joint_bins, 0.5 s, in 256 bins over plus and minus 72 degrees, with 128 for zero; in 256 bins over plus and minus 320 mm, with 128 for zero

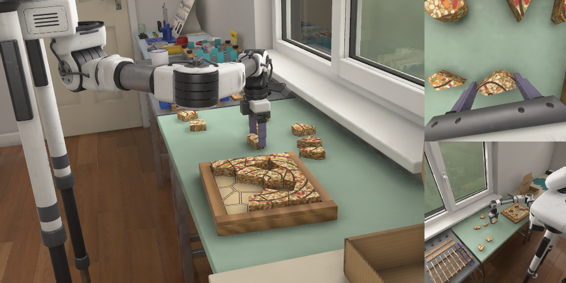R joints 54 89 -95 113 87 -86 -120, 692 20 23, 0 0 -100, -1 -100 0, 79. Torso joints 565. Base. Camera 321 -1262 542, 17 92 -37, 98 -21 -7

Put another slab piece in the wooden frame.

142 136 137 135 139 123 156 178 128 128 128 128
